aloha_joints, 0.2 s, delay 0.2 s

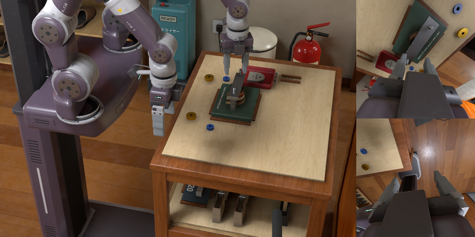R joints -3 -13 29 125 0 40 3, 299 -175 194, -1 0 -100, 0 -100 0, 94. L joints 5 15 29 99 0 37 -74, 427 222 134, 0 0 -100, -93 -37 0, 48. Torso joints 683. Base. Camera 659 -1408 1162, -20 77 -60, 97 25 -1
[0.093, 0.254, 0.508, 1.723, 0.006, 0.651, -1.293, 0.51, -0.058, -0.230, 0.502, 2.176, -0.001, 0.699, 0.059, 1.00, 0.683, 0.000, 0.000, 0.000]

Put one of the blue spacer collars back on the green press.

[0.275, 0.230, 0.533, 1.767, 0.004, 0.614, -0.606, 0.40, -0.059, -0.230, 0.502, 2.176, -0.002, 0.699, 0.061, 1.00, 0.683, 0.000, 0.000, 0.000]
